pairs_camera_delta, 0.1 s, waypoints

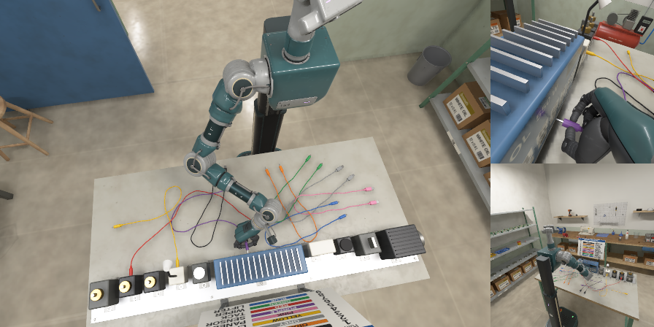R 4 339 1057, 6 72 69, -98 16 -8, 2, tips 19 34 107, 19 56 108, 7 45 63, -10 43 56, -22 42 51. Base. Camera 1142, 1 -39 -92

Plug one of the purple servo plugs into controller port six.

position x=+1 y=+6 z=-3 rotation rx=+0.0 ry=+0.0 rz=+0.0 grip=-1 thumb thumb_x=+0 thumb_y=+6 thumb_z=-2 index index_x=+1 index_y=-6 index_z=-3 middle middle_x=+0 middle_y=+0 middle_z=+0 ring ring_x=+0 ring_y=+0 ring_z=+0 little little_x=+1 little_y=-1 little_z=+1 | base forward=+0 left=+0 turn_left=+0.0
